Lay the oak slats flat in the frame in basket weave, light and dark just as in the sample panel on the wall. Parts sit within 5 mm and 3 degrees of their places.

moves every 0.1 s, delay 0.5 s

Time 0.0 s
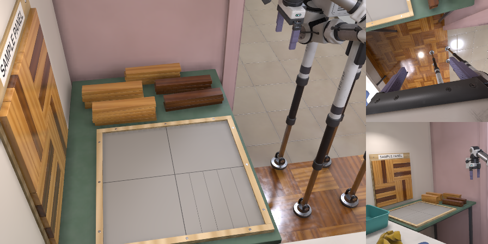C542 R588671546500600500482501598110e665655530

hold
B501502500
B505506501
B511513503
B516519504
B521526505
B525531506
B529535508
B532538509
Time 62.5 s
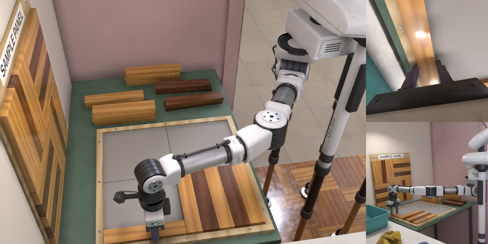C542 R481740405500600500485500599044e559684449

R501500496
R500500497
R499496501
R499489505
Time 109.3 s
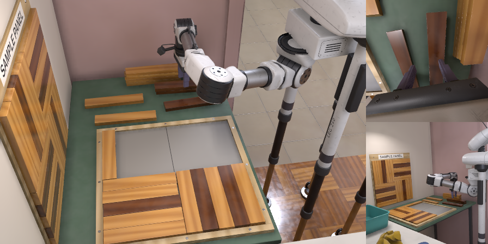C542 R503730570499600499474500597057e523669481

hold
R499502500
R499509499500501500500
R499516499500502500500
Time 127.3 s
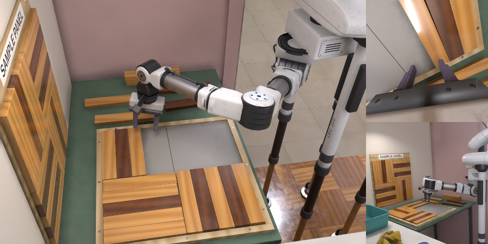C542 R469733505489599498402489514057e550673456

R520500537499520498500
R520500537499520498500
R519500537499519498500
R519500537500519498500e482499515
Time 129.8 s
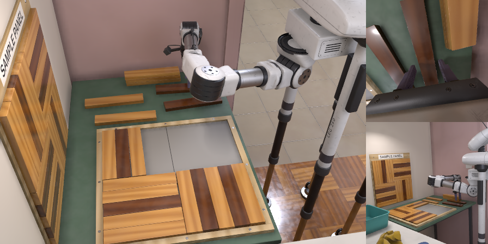C542 R507737576500600500487501599057e518673487

hold
R500500500500500500478
hold
hold
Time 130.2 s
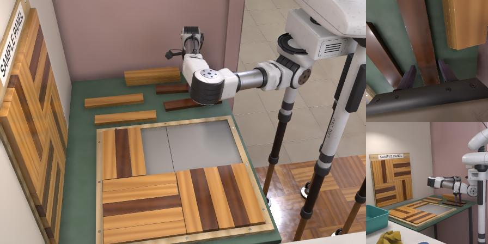C542 R508742575500600500489500599057e518675487

hold
hold
hold
hold
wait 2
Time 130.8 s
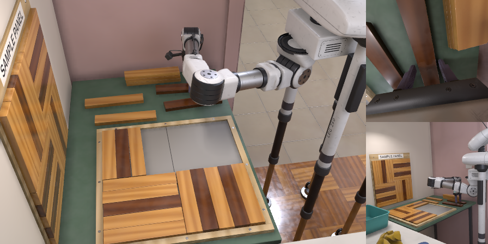C542 R508742575500600500489500599057e518676486

hold
R499491497500499500500
R498483493500496501500
R494482483500490501500
R490486473500485501500
R487491466500482501500e522492473
R487495465500481502500e524492472
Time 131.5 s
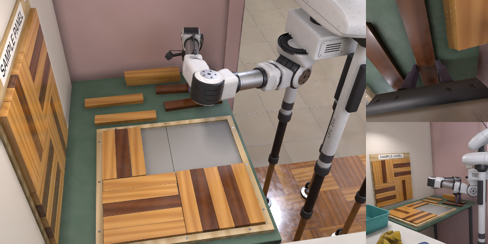C542 R508742575500600500489500599044e518676486

R487497465500481502500e523495476
R487498464500481502500e524497476
R487498464500481502500e524497478
R487497465500480502500e523498480
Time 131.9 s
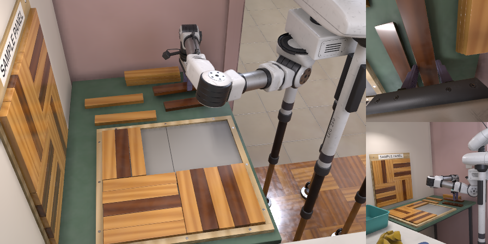C542 R505735567498600500473500596044e522673480

R487497465501480502500e524498481
R487497465501481502500
R487497464501481502500
R487497465500481502500
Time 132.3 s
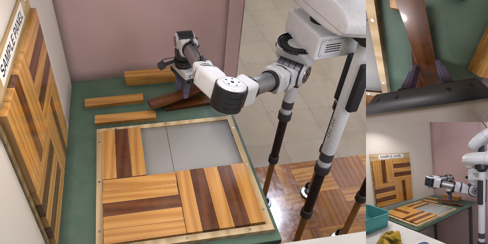C542 R500734552496600500448498585044e532671470

R487497465500481502500
R487498465501481502500e520498489
R487498464501481502500e520499489
R487497464501481502500e518499491
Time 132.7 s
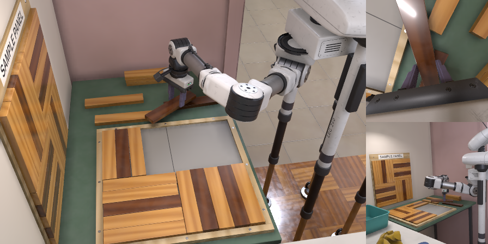C542 R494733538493600499426495567044e542670461

R487497465501481502500e516500492
R487497465502481502500e516499493
R487497465502481502500
R487497465502481502500
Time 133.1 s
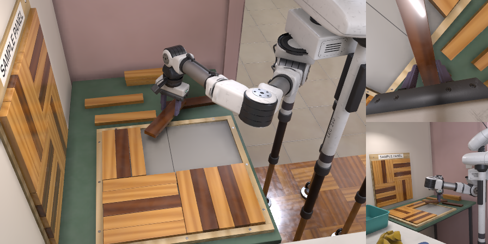C542 R489732523491600499410493544044e551670456

R488498466501481502500
R489501468501482502500
R491505475501487502500
R494508484501492501500
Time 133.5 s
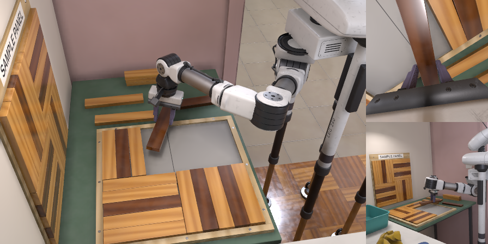C542 R484731510489599498403490521044e558670452

R497505492500496501500e502500499
Re501497500
hold
R500500501
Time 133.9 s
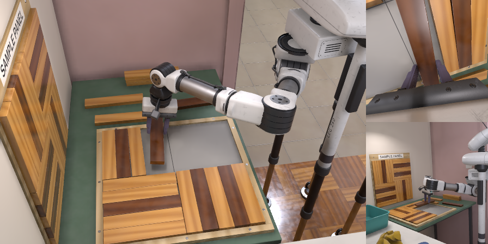C542 R478731494487599498401487491044e562671450

R499502500
R493509500501499499500
R486517499501499498500
R488516499
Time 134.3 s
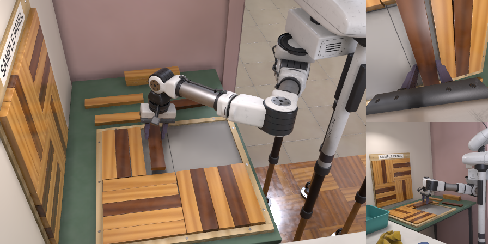C542 R477733491486599497402486486044e563672449

R494510499
hold
hold
R500500500
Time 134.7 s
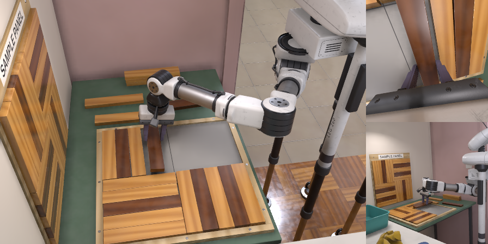C542 R475736491487599498402487485044e562673449

hold
R500500500500500500510
hold
hold
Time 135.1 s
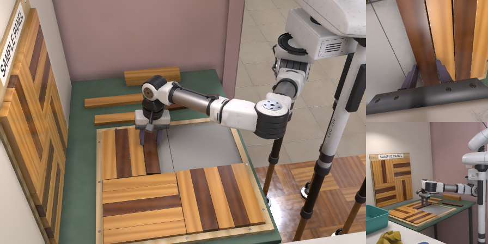C542 R473739491488599498402488485044e559676450

hold
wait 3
R497500499
R495500499
R495500499
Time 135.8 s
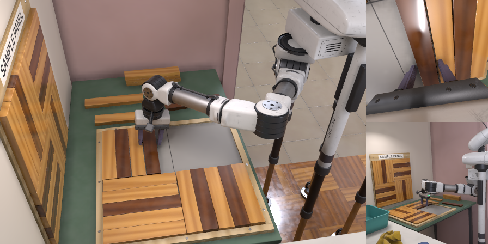C542 R472739491488599498402488485054e559676450

R497499500
R500492503500501500500
R502485509500503500500e498490503
R503483521499509499500e493487506
R503486533498514498503e486489509
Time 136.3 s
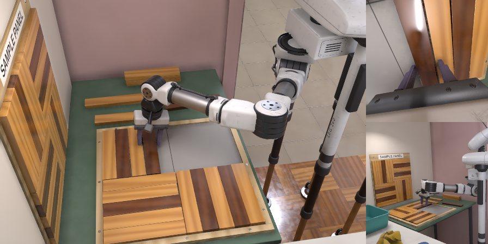C542 R471739491488599498402488485054e558676451

R503491540498517498500e483492510
R502494542499519498500
R502496542499519498500
R502497543499519498500
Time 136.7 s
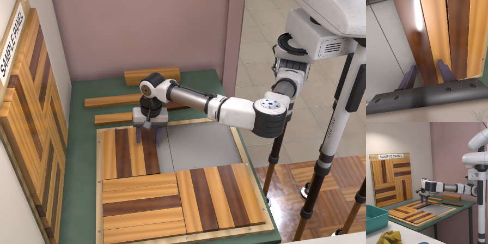C542 R471736492488599498402488487054e557674451

R502498543499519498500e477497516
R502497543499519499500e476496518
R502497543499519499500e476497519
R502497543499519499500e476498520
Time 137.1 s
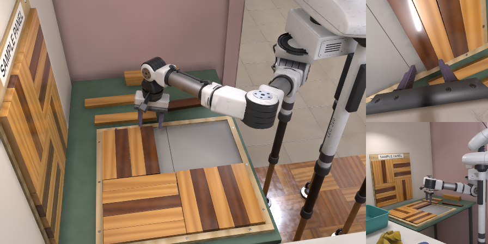C542 R472732507490599498401490510057e551671455

R502497542499518498500
R502496542499518498500
R501497542499519498500
R501497543499519498500e477499526
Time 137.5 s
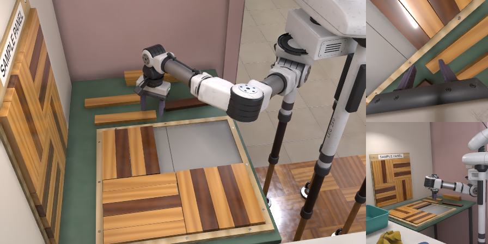C542 R473731525492600499407493537057e541670462

R502497543500519499500e478498528
R502497542500519499500
R502497542500519499500
R502497542500518498500
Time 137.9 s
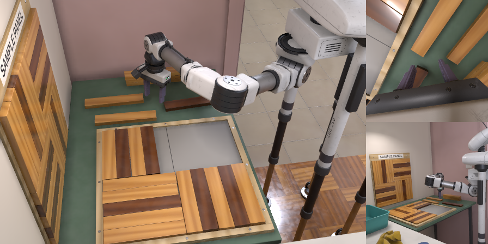C542 R474729543494600499420496560057e531670471

R502497543500518498500e481500534
R502497542500519499500
R502498541500519499500
R502500538500517499500
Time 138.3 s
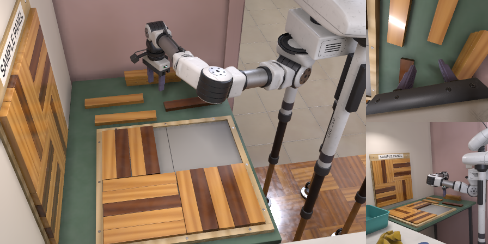C542 R475728560496600499440498580057e521670483

R501505529500512499500
R501508519500508500500
R500506509500504500500
hold
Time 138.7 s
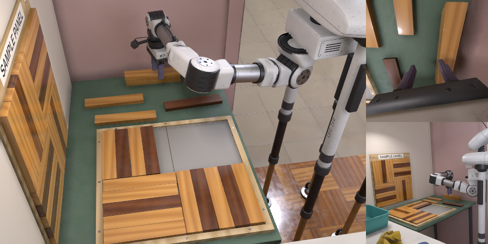C542 R476727578498600500464500593057e514670497

hold
hold
hold
R498508499e500502499
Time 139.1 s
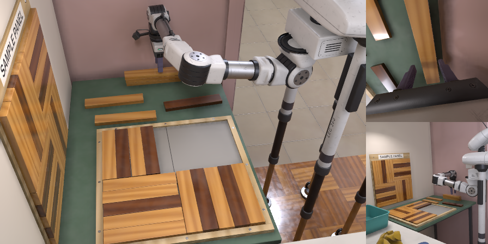C542 R477728591500600500482500598057e509673507

R496516498e500504498
R497515498
R499509500
hold
R500501500
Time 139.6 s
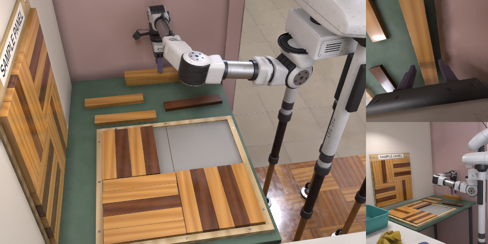C542 R476729591500600500483500599057e509673508

R500500500501501500478
hold
R500500500500500500500
hold
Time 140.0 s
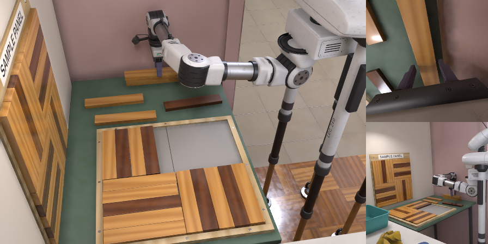C542 R475734591500600500483500599057e509675508

hold
hold
hold
hold
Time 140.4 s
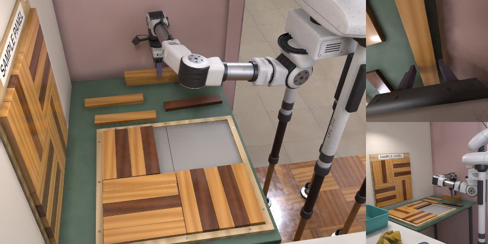C542 R476734591500600500484500599057e509676507

R500492497500499500500
R501485492500496500500
R503484480500491501500
R504488468500486501500
R505494461500482502500e516492465
R505498459500481502500e518492465
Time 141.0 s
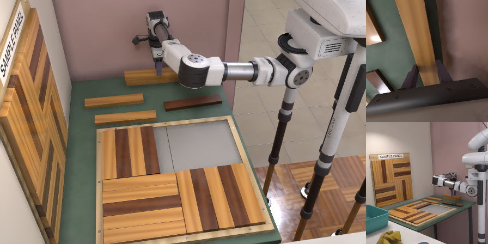C542 R475734591500600500484500599044e509675508

R506500459500481501500e520493465
R506500459500482501500e521495466
R505501459500482501500e522496468
R505501459500481502500e524497468
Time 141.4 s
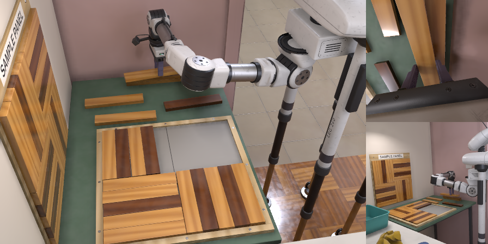C542 R476729583499600500472500596044e511673500

R506501458500481502500e526497469
R506500458500481502500e527497470
R505500459501481501500e528498472
R505500459501482502500e529498474
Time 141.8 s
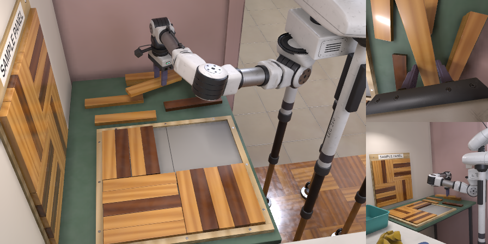C542 R479729564496600500445498583044e520670485

R505501459501482502500e530499475
R506500459501481502500e531499476
R506501459501481501500e531500478
R506501459501482502500e532500480
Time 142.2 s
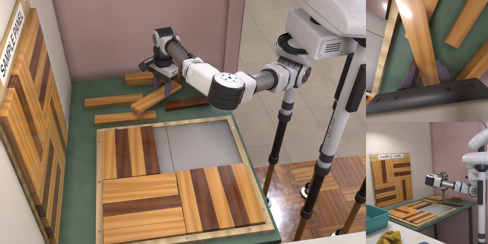C542 R481729547493600499424496565044e530669472

R505501459501482502500e532500482
R505500459501481502500e532500483
R506500459501481502500e532501485
R506501459501482502500e532502486
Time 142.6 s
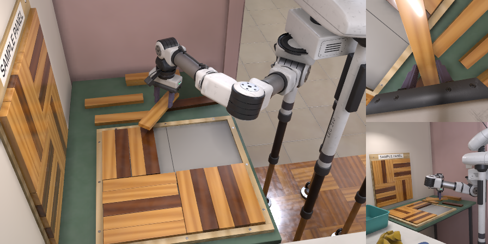C542 R484729530491600499409492542044e543669461

R505502460502482502500e529503489
R505503462502483502500e527502491
R504507472501487501500
R503509482500492501500
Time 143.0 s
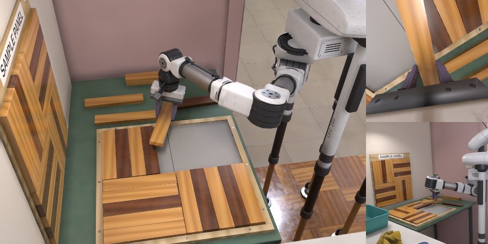C542 R485730515489599498402490519044e556669453

R501506492
R500502497500499500500
R500500500
hold
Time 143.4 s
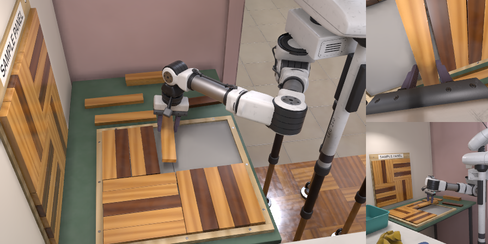C542 R488731496486599498401486490044e569670448

R499501500
R492509499500500499500
R486516499501500499500
R487515499
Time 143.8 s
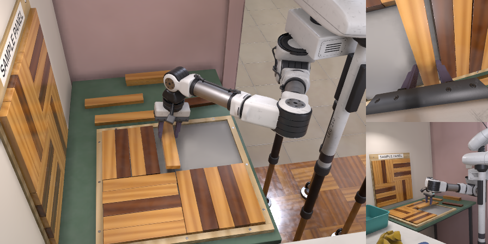C542 R488733493486599497402486485044e572671447

R494510499500500500500
hold
hold
hold
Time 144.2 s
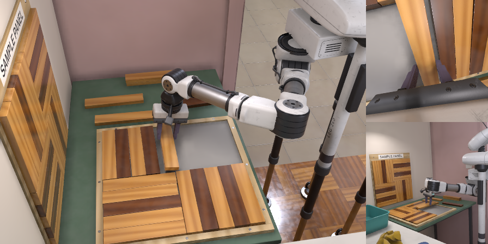C542 R486736493487599498402487486044e571672447

hold
hold
R500499500
hold
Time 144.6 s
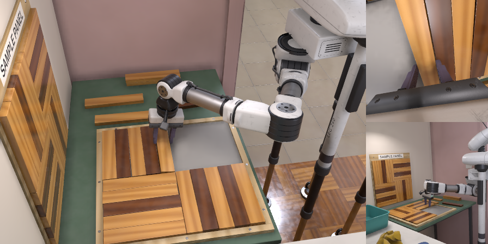C542 R484739493487599498402487485044e567675447

hold
hold
R500500500500500500510
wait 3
R498500499
R495500499
R495500499
R496500500
R498496501
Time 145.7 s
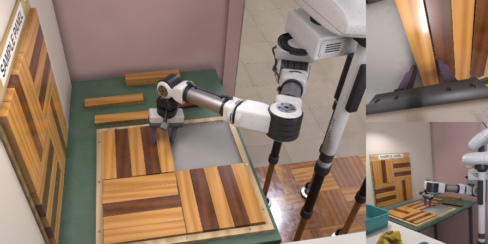C542 R484739493487599498402487485054e567675447

R500488505500502500500e499491502
R501483514500506499500e495488504
R501484527499512499500e487489507
R499490537498516498503e478492510
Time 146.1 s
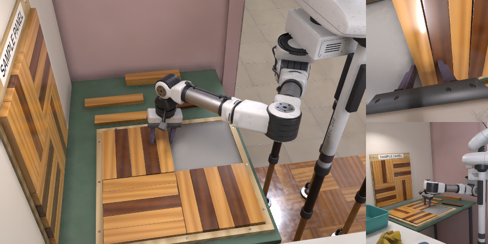C542 R482739493487599498402487485054e566676448

R497495541498518498500
R497498542498519498500
R497499542499519498500
R497499542499519498500e471498516
